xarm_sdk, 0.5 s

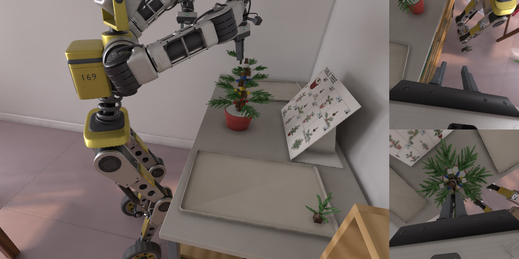R 513 -12 1107, 11 -13 -98, -77 -64 0, 8. L 397 431 1109, -20 -46 -87, -92 40 1, 36. Base. Camera 58 -858 1376, 24 79 -56, 96 -29 1
right.set_servo_cartesian([512.6, -12.2, 1107.2, -180.0, -10.0, -50.3])
right.set_gripper_position(63)
left.set_servo_cartesian([396.7, 431.1, 1109.4, 179.6, -29.9, -113.2])
left.set_gripper_position(280)
base.move(0.0, 0.0, 0.0)

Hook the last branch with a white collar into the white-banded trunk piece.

right.set_servo_cartesian([513.2, -14.2, 1097.6, -179.7, -11.4, -50.4])
right.set_gripper_position(1)
left.set_servo_cartesian([396.5, 431.2, 1109.4, 179.6, -29.9, -113.2])
